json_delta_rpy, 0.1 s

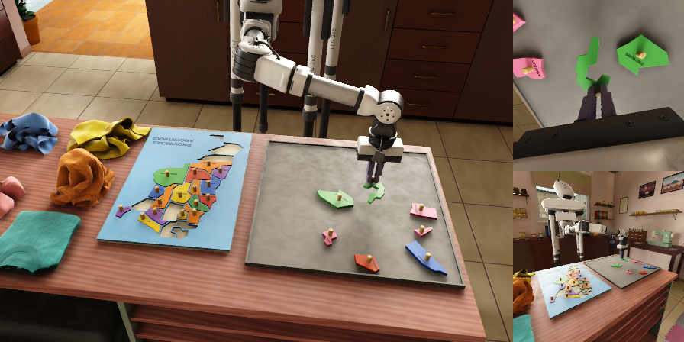R 563 483 854, 0 0 -100, 34 -94 0, 9. Base. Camera 1524 566 1631, -70 -32 -64, -41 91 1

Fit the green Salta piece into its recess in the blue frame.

{"arm": {"position": {"x": 16.9, "y": -20.6, "z": -0.1}, "rotation": {"roll": -0.4, "pitch": -0.4, "yaw": 5.7}, "grip": 0.00}}
